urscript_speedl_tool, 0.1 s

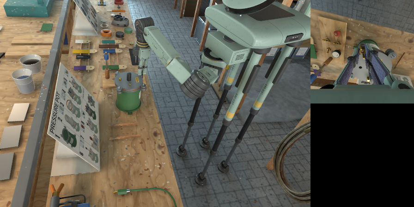R -5 694 1003, 0 100 0, 39 0 -92, 15. Base. Camera 879, 7 67 73, 100 -10 0

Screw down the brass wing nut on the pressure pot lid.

speedl(in_tool([0.000, 0.000, 0.000, 0.00, 0.00, 0.23]), a=5)
rq_move(232)
set_base([0.000, 0.000, 0.00])
